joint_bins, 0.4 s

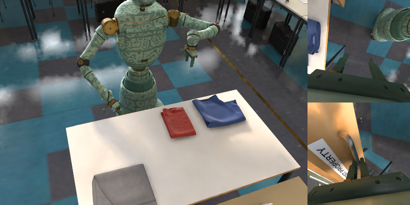R joints 24 48 -50 86 -148 6 -62, 537 -267 698, 75 41 -52, -57 0 -82, 10. L joints 85 60 -68 127 137 -129 26, 399 256 980, -1 1 -100, -100 -8 1, 61. Torso joints 284. Base. Camera 1823 -553 2150, -67 26 -70, 33 94 4

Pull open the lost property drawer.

94 132 156 152 115 137 124 1 128 128 128 128 128 128 128 142 128 128 128 128
